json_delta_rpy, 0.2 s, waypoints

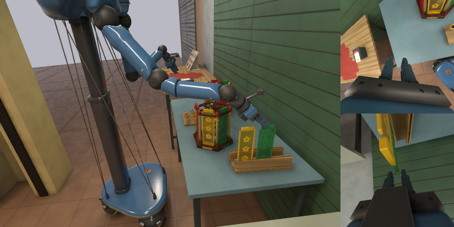R 734 -482 1024, 74 -3 -67, 4 100 0, 24. L 422 426 1085, 45 27 -85, -42 -78 -47, 24. Base. Camera 322 -1198 1447, 1 91 -42, 99 -5 -9

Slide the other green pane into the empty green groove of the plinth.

{"right": {"position": {"x": 13.8, "y": -0.1, "z": -11.9}}, "left": {"position": {"x": 0.4, "y": -0.3, "z": -0.1}}, "base": {"forward": -0.1, "left": 0.0, "turn_left": 0.0}}
